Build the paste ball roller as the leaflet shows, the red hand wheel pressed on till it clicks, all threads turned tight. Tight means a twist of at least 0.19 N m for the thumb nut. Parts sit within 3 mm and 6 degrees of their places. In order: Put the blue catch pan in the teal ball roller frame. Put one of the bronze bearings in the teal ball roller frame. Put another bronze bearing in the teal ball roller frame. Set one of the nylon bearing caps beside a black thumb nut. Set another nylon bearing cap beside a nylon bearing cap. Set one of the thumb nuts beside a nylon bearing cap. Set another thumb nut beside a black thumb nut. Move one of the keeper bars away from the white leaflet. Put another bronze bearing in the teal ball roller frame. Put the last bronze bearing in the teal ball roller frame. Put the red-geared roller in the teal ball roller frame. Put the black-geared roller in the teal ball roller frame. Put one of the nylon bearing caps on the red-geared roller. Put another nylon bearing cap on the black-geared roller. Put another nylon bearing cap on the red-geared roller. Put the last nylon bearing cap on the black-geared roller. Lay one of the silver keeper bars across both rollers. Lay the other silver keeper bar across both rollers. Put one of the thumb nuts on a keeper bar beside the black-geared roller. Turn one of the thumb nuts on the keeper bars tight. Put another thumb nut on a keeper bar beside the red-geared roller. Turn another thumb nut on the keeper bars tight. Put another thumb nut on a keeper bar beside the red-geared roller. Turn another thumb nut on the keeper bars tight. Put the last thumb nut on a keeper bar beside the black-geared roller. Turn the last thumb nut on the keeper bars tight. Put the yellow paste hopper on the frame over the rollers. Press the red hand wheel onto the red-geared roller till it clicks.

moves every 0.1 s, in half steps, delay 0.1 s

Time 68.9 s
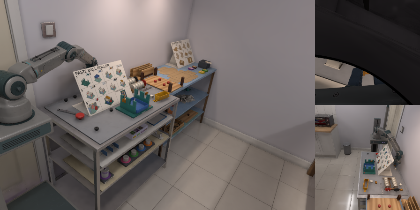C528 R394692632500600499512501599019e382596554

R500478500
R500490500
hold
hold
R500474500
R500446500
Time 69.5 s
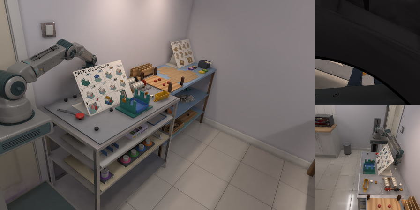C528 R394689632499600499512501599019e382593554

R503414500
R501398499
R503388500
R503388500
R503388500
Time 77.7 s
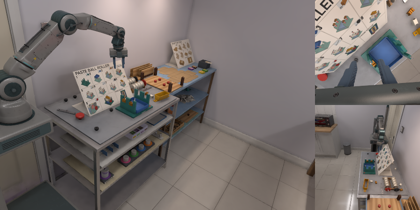C528 R450625596505599509596492526044e397550520

R421452560508548500500
R415460560508552500500
R412468558509558503500
R407480555510562504500
R404494552510564504500
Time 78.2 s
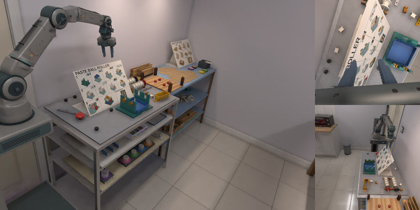C528 R429614611510599513598493479044e383547526

R404506552510566504500
R415530552510560504500
R432558551509548503500
R455582545506532503500
R477596539504518501500
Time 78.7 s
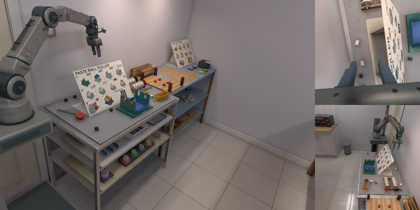C528 R408621625515598515575499434044e369549534

R494604533
R499608530
R499608530
R499608530500500500500
R499608530
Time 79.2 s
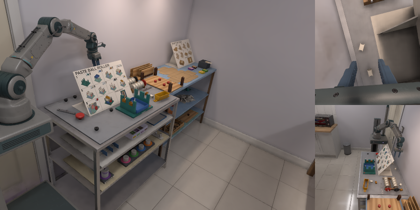C528 R406649633515598515572500431044e369562544

R499608530
R501606528
R501606528
R499598524
R499582518
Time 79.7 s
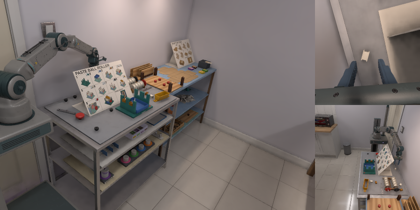C528 R406677641515598515572500431044e371583554

R500552508
R500522503
hold
hold
hold
R500518500
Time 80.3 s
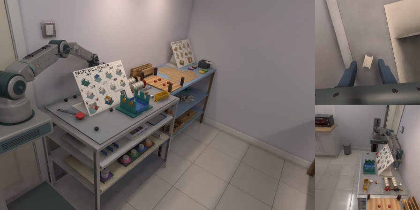C528 R406686643515598515572500431044e372594557

R500536500
R500542500
R501528501
R501514499
hold
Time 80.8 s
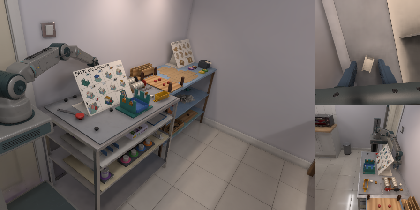C528 R406693643515598515572500431044e372599558

hold
R500500500500500500460
R500500500500500500460
R500500500500500500473
hold
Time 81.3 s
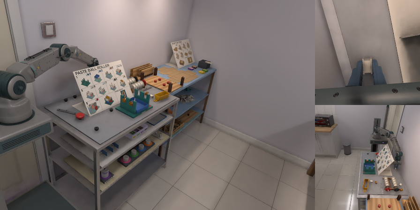C528 R406693643515598515572500431018e373599558

R500496500
R500484500
R500472500
R500464500
R500466500
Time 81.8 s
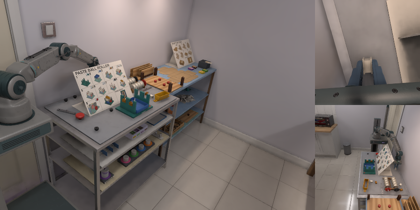C528 R406691643515598516572500431018e372597557

R500478500
R500490500
hold
hold
R503474500
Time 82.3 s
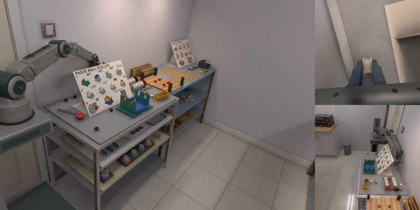C528 R406686643515598515572500431018e372594557

R506446500
R510416501
R511400500
R511390503
R511388503
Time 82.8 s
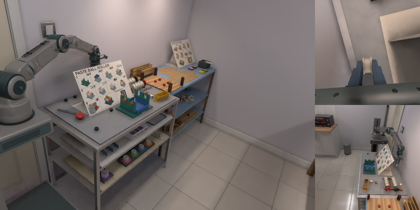C528 R408668643515598516572500431018e373586555

R513388504
R514390502
R514390500
R514392494
R519396480500504503500
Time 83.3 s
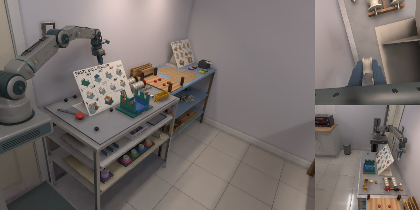C528 R411639644515598516572500431018e374578551

R526406458502510504500
R532424434502514507500
R534442414502518507500e495396438
R536464401500520508500
R537480397500520508500
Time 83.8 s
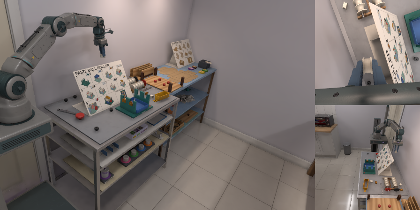C528 R419619629512598515564504423018e376560541

R540498397500520506500
R543514400500520506500
R543530403499518504500
R544544407499516501500
R543554411497514500500
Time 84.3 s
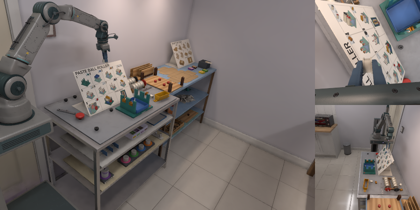C528 R429622603510599514549508413018e376542525

R542562418497514497500
R542570424497512497500
R542574427496512496500
R540578428496512496500
R541580431497510494500
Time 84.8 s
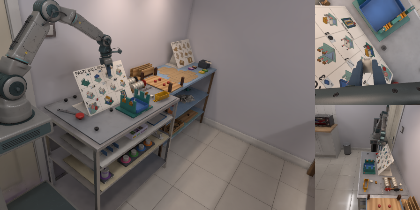C528 R440639582513599510539504408018e379539519

R539580432498510496500
R539580432498510496500
R536582435498510496500
R535584440497510494500
R531590447498512496500
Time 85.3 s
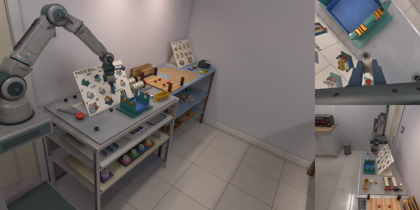C528 R449660565518598507531502405018e386543520

R526596455498512496500
R518602470500512497500
R508600483499512499500
R503582491500510500500
R503556497
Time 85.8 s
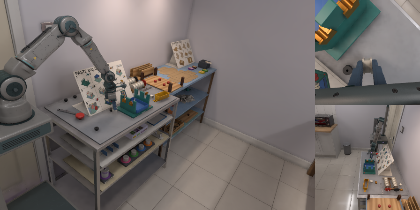C528 R454687556521598504520499402018e398558528

R501528499
hold
hold
hold
hold
R500500500
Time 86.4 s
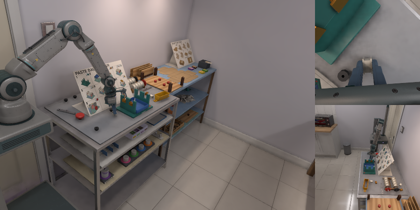C528 R454691556521598504519500402018e399561529

R500502500
R500508500
R500512500
R500512500
R500510500
R501506499
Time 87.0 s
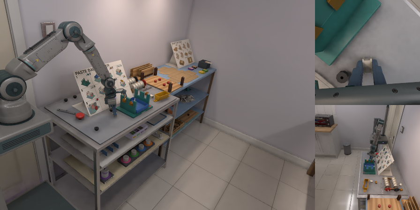C528 R454693556521598504519500402018e400562530

R500500500
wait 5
R500500500500500500525
hold
hold
hold
hold
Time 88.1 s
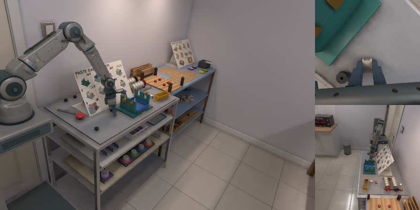C528 R454693556521598504519500402018e400562530

hold
hold
hold
R500496500
R500476503
R502452507500498500500
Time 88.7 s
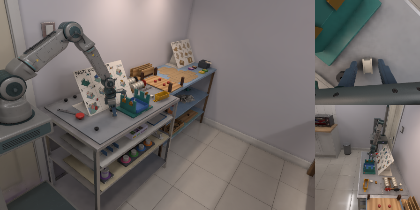C528 R454693556521598504519500402043e400562530

R501426523499492501500
R498410537497488503500
R491402547494486503500
R484400549494484503492
R474402545496484504500
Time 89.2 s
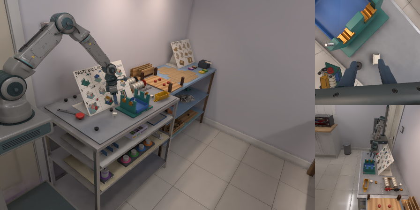C528 R453672564519598503528498404041e393553527

R467402541496484504500
R460404539497486503500
R457404539497486503500
R454406537499486504500
R453406538499484504500
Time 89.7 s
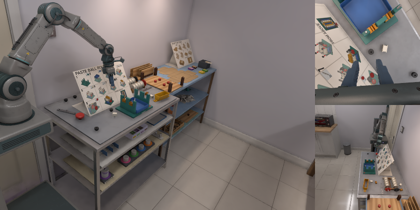C528 R444646575515599503541496409035e382543522

R447410541496484504500
R442416544496482504500
R435426548496480504500
R429434551497480506500
R421450557496478507500
